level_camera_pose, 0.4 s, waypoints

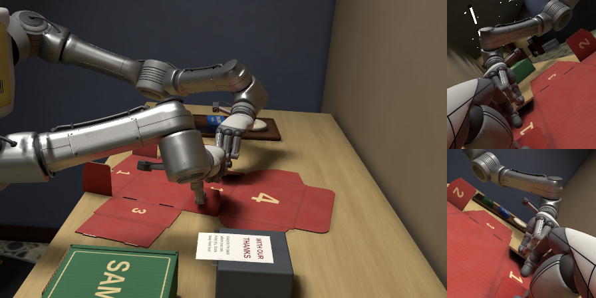R -11 443 947, 12 90 41, 25 -43 87, 16, tips 16 28 122, 18 73 124, 7 47 80, -11 44 71. L 22 443 1060, -12 91 -40, 25 42 87, 15, tips 16 -28 122, 18 -73 124, 7 -47 80, -11 -43 72. Base. Camera 473, 2 35 94, 100 -6 0
R497611487512590541525457587016t500500500i500500500m500500500r500500500 L505611515488591460525542587015t500500500i500500500m500500500r500500500 B500500500

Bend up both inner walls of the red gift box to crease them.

R495593479511591540526459587015t500500501i500499499m500500501r500500499 L508593525488591461525541588015t500500501r500501500 B500501500
